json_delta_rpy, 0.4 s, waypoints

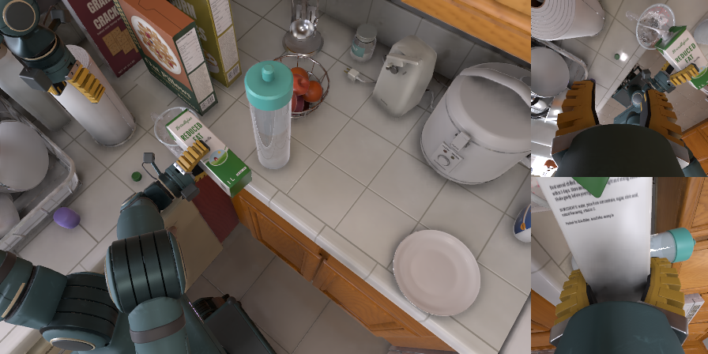R 421 341 1090, 100 9 0, 1 -6 100, 64. L 281 510 1293, 0 0 -100, 57 -82 0, 60. Camera 310 -79 1845, 22 34 -91, 77 -63 -5

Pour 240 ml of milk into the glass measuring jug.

{"right": {"position": {"x": 0.1, "y": 0.0, "z": 3.0}, "rotation": {"roll": -0.9, "pitch": -0.3, "yaw": 0.0}, "grip": 0.62}, "left": {"position": {"x": -0.4, "y": -0.3, "z": 0.2}, "grip": 0.67}}
